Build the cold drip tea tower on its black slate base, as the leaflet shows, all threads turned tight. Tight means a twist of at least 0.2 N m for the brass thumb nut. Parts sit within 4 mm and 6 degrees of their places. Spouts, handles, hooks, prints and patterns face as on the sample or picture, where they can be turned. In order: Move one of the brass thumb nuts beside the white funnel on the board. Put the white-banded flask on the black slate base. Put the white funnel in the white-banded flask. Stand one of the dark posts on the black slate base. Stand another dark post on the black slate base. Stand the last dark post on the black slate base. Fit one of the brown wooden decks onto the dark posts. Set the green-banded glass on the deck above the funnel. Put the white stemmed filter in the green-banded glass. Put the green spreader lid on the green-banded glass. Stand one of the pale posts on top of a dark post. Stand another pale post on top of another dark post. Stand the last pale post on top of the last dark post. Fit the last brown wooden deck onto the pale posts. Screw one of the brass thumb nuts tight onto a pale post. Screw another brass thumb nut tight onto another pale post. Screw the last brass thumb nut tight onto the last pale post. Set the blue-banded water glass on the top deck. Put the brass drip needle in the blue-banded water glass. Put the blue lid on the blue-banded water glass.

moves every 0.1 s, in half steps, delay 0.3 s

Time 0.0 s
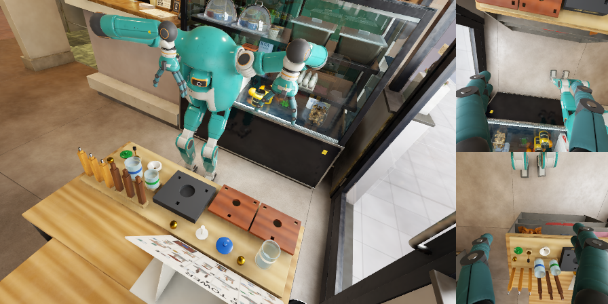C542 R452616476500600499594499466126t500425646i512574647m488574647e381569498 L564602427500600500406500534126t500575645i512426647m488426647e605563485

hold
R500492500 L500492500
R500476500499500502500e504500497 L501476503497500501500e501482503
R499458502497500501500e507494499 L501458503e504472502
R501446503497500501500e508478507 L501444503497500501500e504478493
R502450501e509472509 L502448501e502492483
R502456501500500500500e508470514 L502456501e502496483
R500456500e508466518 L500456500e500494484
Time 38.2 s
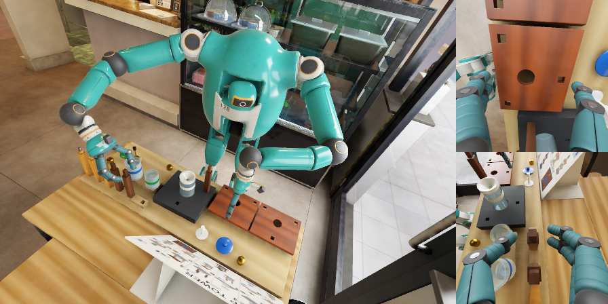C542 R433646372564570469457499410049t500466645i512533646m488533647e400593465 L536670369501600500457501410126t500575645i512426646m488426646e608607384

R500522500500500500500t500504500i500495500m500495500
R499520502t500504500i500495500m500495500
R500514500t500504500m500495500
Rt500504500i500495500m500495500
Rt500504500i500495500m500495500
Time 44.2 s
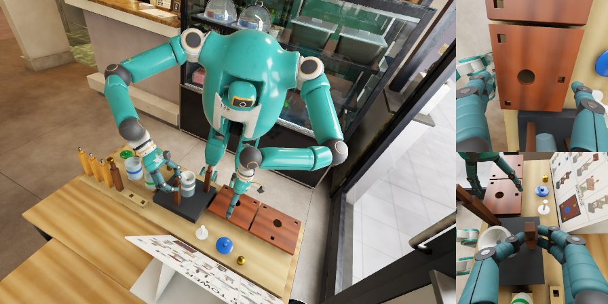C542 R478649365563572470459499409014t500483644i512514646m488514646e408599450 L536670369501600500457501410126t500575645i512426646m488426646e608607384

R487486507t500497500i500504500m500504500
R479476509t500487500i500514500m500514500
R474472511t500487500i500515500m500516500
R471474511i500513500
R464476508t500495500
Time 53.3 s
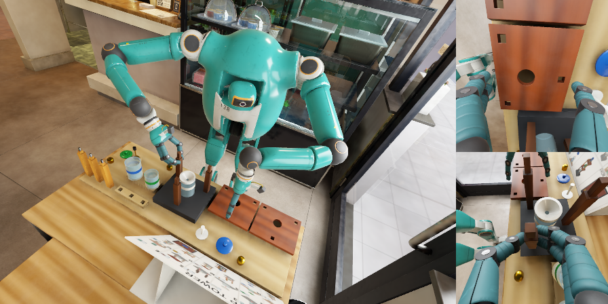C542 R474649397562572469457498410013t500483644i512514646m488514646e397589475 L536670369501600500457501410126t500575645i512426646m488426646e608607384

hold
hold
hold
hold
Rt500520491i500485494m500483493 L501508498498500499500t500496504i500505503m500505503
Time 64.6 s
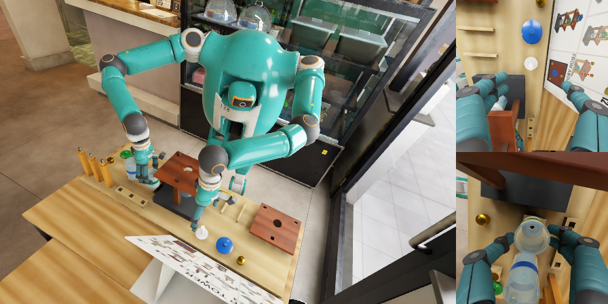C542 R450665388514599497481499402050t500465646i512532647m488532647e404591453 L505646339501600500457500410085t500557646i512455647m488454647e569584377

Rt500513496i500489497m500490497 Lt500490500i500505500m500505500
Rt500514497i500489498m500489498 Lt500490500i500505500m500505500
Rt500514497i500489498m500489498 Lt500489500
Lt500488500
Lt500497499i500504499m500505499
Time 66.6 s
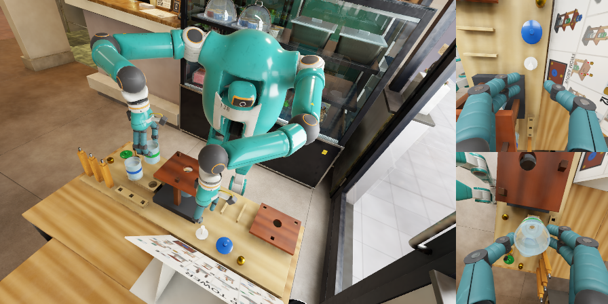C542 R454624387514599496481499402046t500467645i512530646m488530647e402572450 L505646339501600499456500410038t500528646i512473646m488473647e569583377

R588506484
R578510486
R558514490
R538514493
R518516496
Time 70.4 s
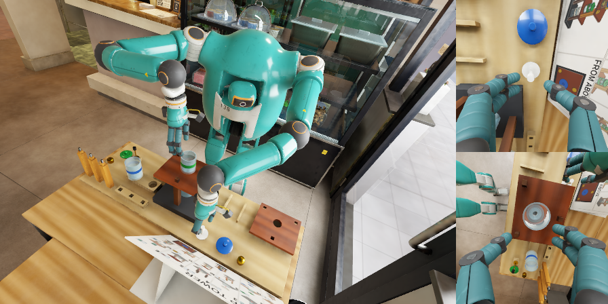C542 R478618386512599497482499402065t500458646i512541647m488541647e412573434 L506663339501600500456500410038t500528646i512473646m488473647e566592380

R420536550500500504500
R420536550
R419536552503500504500
R421536553
R422536551501500503500
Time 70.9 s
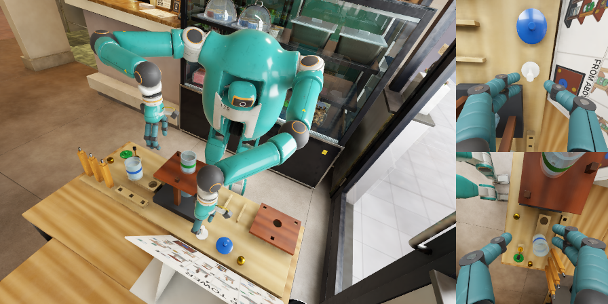C542 R458627399509600497482499402065t500458646i512541647m488541647e399572457 L505664339501600500456500410038t500528646i512473646m488473647e566592380

R420536550501500503500
R420534550500500504500
R422534551500500504500
R422538551503500504500
R427548547503500504500
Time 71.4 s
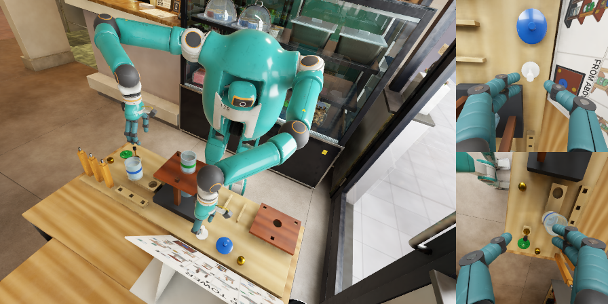C542 R433638414507600498482499402065t500458646i512541647m488541647e394564480 L505663339501600500456500410038t500528646i512473646m488473647e566592380

R437560541 L500500500
R457574529500502504500
R475584516e497538489
R490578506501500503500e493544483
R497562501e495540484
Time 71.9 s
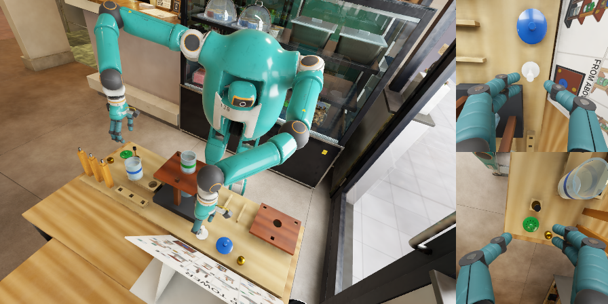C542 R413651427504600499482499402065t500458646i512541647m488541647e395557492 L505663339501600500456500410038t500528646i512473646m488473647e566592380

R502542501501500503500
R500524500
R500510500
hold
hold
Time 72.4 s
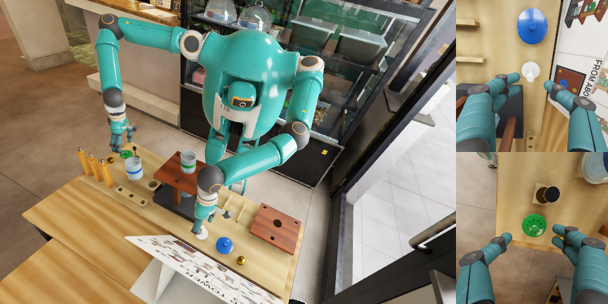C542 R410669429501600499481500402065t500458646i512541647m488541647e394567488 L505664339501600500457500410038t500528646i512473646m488473647e566592380

R500500500
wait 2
Rt500508500i500492500m500492500 L499508502t500494500i500505500m500505500
Rt500512500i500488500m500488500 L499516502
Rt500512500i500488500m500488500 L500522500501500498500t500494500m500505500
Rt500502500i500498500m500498500 L500522500t500494500i500505500m500505500
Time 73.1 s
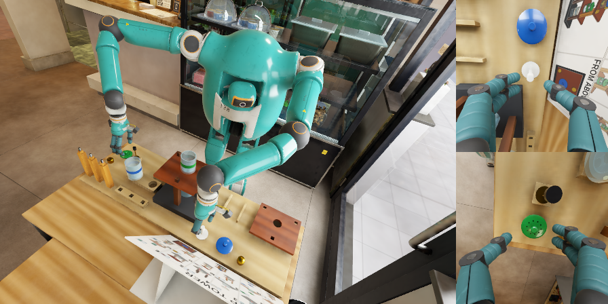C542 R410671429501600499481499402065t500458646i512541647m488541647e394568488 L505663339501600500456500410038t500528646i512473646m488473647e566592380

Rt500506498i500495499m500495499 L500518500t500494500i500505500m500505500
Rt500502500i500499500m500499500 L500512500t500494500m500505500
Rt500506499i500496499m500495499 Lt500494500i500505500m500505500
Rt500507499i500495499m500495499 Lt500494500i500505500m500505500
Rt500501500i500499500m500499500 Lt500494500m500505500
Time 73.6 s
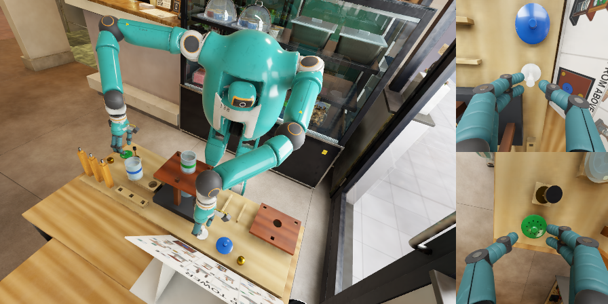C542 R410671429501600499481499402045t500468646i512531647m488531647e394568488 L505669339502600500456501410023t500519646i512480646m488480647e564594381

Rt500498501i500500501m500500501 Lt500494500i500505500m500505500
Ri500501501m500501501 Lt500494500i500505500m500505500
Lt500494500i500505500m500505500
Lt500500499i500500499m500506500
Li500499500m500506500
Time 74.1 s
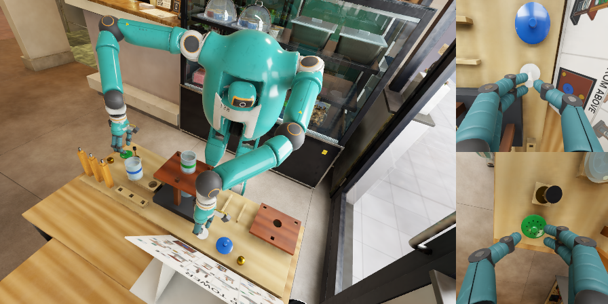C542 R410671429501600499481499402036t500474645i512527646m488527646e394568488 L505669339502600500456501410008t500511646i512486646m488486647e564595381

Lm500507499
Lt500494498i500503499m500503498
Lt500490497i500506498m500504497
L500490500t500492498i500505499m500502498
L500476500t500493498m500504498
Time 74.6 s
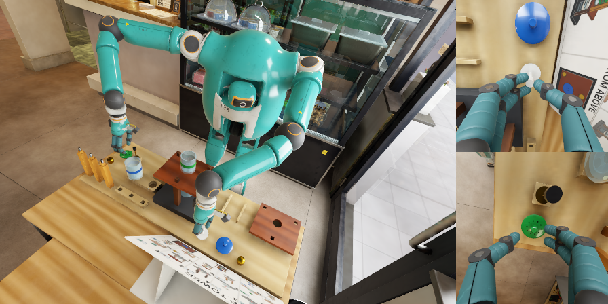C542 R410671429501600499481499402038t500472646i512527647m488527647e394568488 L505669339502600500456501410005t500511646i512486647m488491648e564595381

L500452500i500507498m500505498
L500430500t500493497
L501410498m500506498
L500402500m500505498
L500396500e510456490
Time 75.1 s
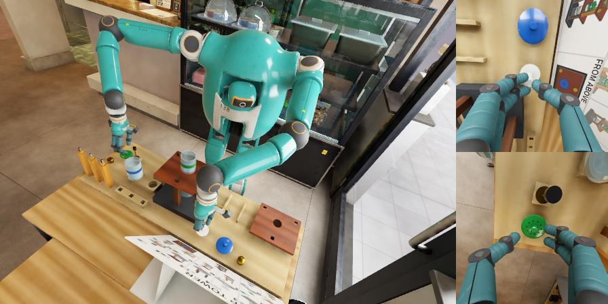C542 R410671429501600499481499402038t500472646i512527647m488527647e394568488 L505662339502600500456501410002t500508646i512486647m488491647e566592380

L499396502
L495398509
L492400519
L485406531
L478414545
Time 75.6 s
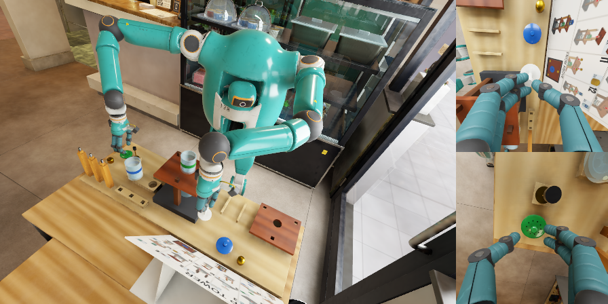C542 R410671429501600499481499402038t500472646i512527647m488527647e394568488 L505634339501600500457500410001t500508646i512487647m488492646e569580376

L470430563
L461448579500502500500i500508497m500503499e484468505
L458468589e481470506
L459482592
L459492587e472484510
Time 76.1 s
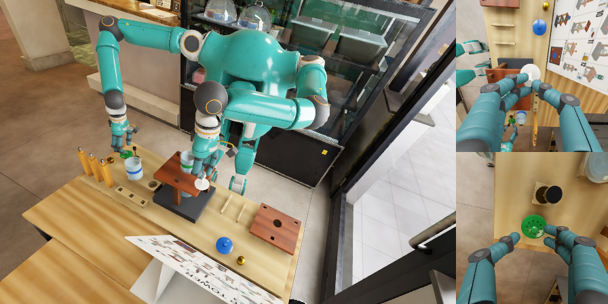C542 R410671429501600499481499402038t500472646i512527647m488527647e394568488 L499611352501600500456500410001t500508646i512487647m488492646e568568375

L461496579e471476511
L473500563
L480506546
L490512522
L496514507
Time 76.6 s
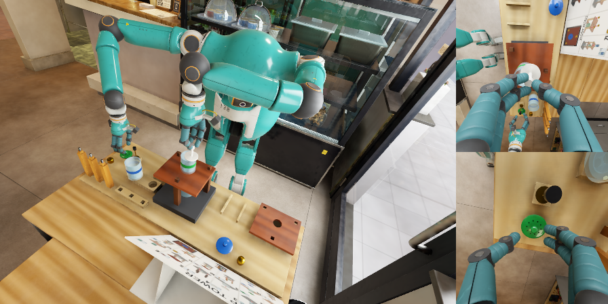C542 R410671429501600499481499402038t500472646i512527647m488527647e394568488 L488607375501600499456500410001t500508646i512487647m488492646e561561378

L500512500
hold
hold
hold
hold
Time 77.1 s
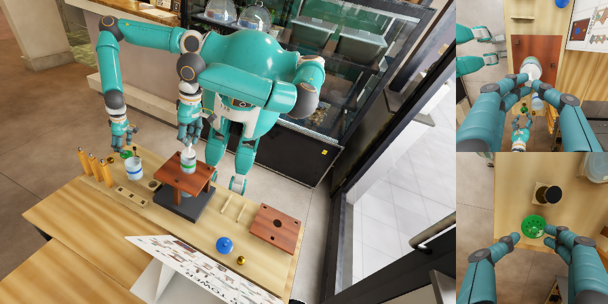C542 R410671429501600499481499402038t500472646i512527647m488527647e394568488 L486610379501600499456500410001t500508646i512487647m488492646e559562378

L497508496503500495500
L496514495505500491500
L495514497
L498514499501500498500
L500520500
L500526500
L500534500
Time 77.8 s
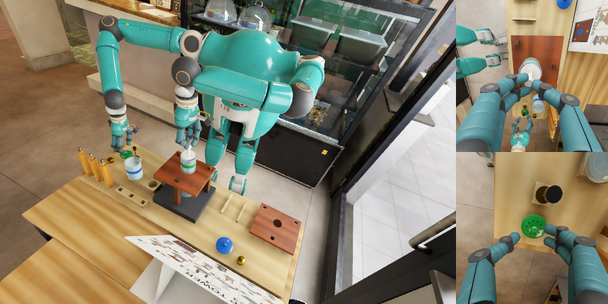C542 R410671429501600499481499402038t500472646i512527647m488527647e394568488 L485612379505600502456504410001t500508646i512487647m488492646e556563380

L500538500
L500536500i500509496m500502499
L500530500
L500520500
L501510503
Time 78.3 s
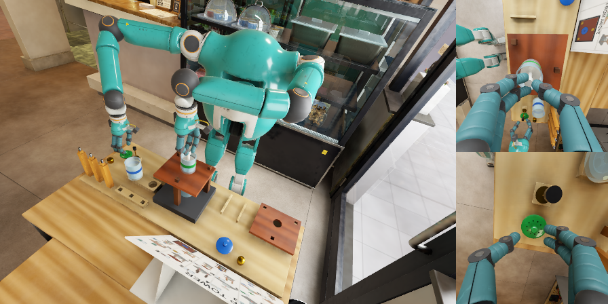C542 R410671429501600499481499402038t500472646i512527647m488527647e394568488 L485620379505600502456504410001t500508646i512487647m488492646e556567379

L499504502
L500502500
hold
hold
L500500500500498500500t500495498i500506498
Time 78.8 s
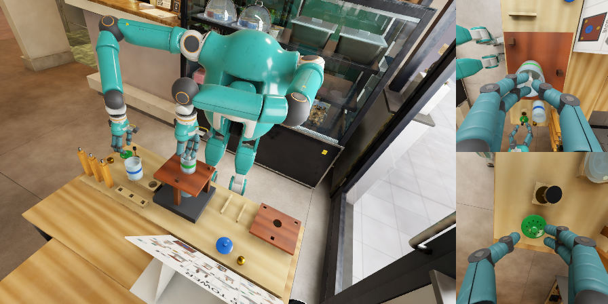C542 R410671429501600499481499402038t500472646i512527647m488527647e394568488 L485625379505600502456504410001t500508646i512487647m488492646e557570379

L500498500t500498499i500502499m500501500
Lt500501500i500499500m500499500
Lt500502500i500498500m500498500
L500496500t500504500i500497500m500496500
L500492500t500505500i500496500m500495500
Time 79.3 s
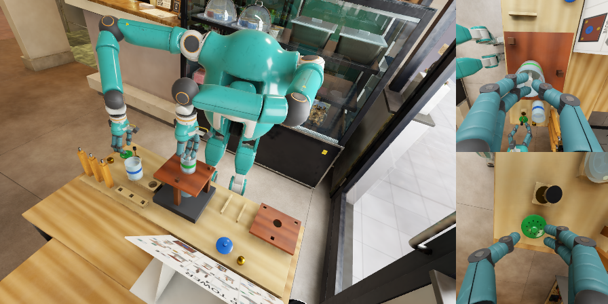C542 R410671429501600499481499402038t500472646i512527647m488527647e394568488 L485625379505600502457504410002t500508646i512486647m488492647e557570379

L498488499t500508500i500496499m500494500
L498486499t500507500m500494500
L500490500t500506500
Lt500502500
Lt500499500m500497501
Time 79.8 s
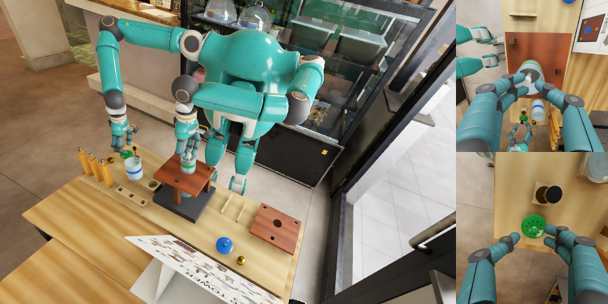C542 R410671429501600499481499402038t500472646i512527647m488527647e394568488 L485623379505600502457504410013t500514646i512481647m488487646e557569379

Lt500498500i500501500
Li500502500m500500501
Lt500499500i500504500m500502500
R500502500t500505500i500496500m500495500 Li500505500
R500508500t500506500i500495500
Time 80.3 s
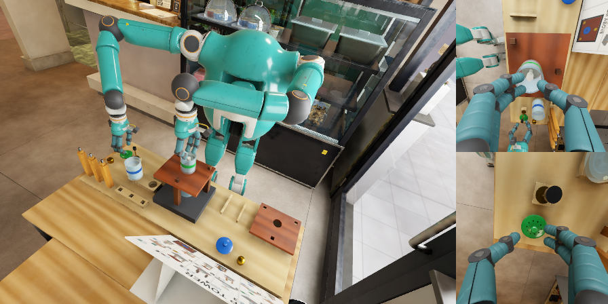C542 R410671429501600499481499402038t500472646i512527647m488527647e394568488 L485622379505600502457504410018t500517646i512480646m488483647e557568379

R500516500i500495500m500495500
R500522500t500506500i500495500m500495500
R503524499t500506500i500495500m500495500
R502520501t500506500i500495500m500495500
R500512500t500506500i500495500m500494500
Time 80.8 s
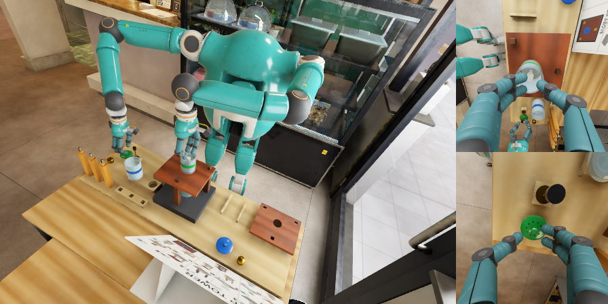C542 R410673429501600499481499402029t500477646i512523647m488523647e394569488 L485622379505600502457504410014t500516646i512485646m488485647e557568379

Rt500506500i500495500m500495500
Rt500506500i500495500m500494500
Rt500506500i500495500m500494500
Rt500506500i500495500m500494500
Rt500504500i500495500m500494500
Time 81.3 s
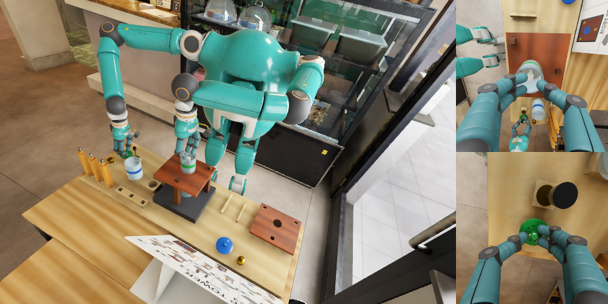C542 R410677429501600499481499402012t500486646i512516647m488515647e394572487 L485622379505600502457504410014t500516646i512485646m488485647e557568379

Rt500500499i500494500m500499499
Rt500504498i500498499m500496498
Rt500508496i500497498m500494497
Rt500511495i500497497m500493497
Rt500508497i500497498m500494498
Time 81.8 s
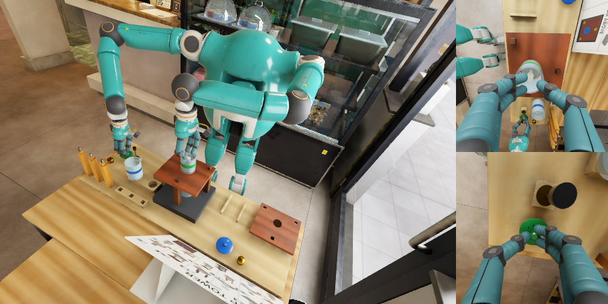C542 R410677429501600499481499402005t500489646i512511647m488511648e394572487 L485622379505600502457504410014t500516646i512485646m488485647e557568379

Ri500496498 L501498498t500504500i500496500m500496500
R500490500 L505494498t500513500i500487500m500488500
R500476500t500507497m500493497 L512494495t500521500i500479500m500480500
R502452496 L531504489t500526500i500474500m500474500
R508430493 L553518483t500527500i500472500m500472500
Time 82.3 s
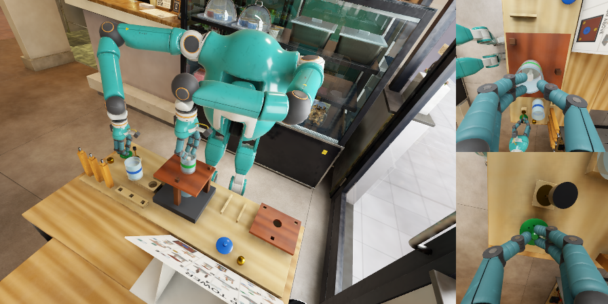C542 R410677429501600499481499402003t500491646i512511646m488511647e394572487 L485622379505600502457504410017t500518646i512484646m488483647e557568379

R521414486t500508497 L572530477t500528500i500471500m500471500
R531408481i500495498 L585538474499500502500t500528500i500471500m500473500
R542412473t500509496i500494498m500492497 L589544471t500526498i500475498m500475498
R555420466 L590546469t500526493i500472492m500472492
R565430460t500509496 L590546469500500500500t500524488i500472486m500470486
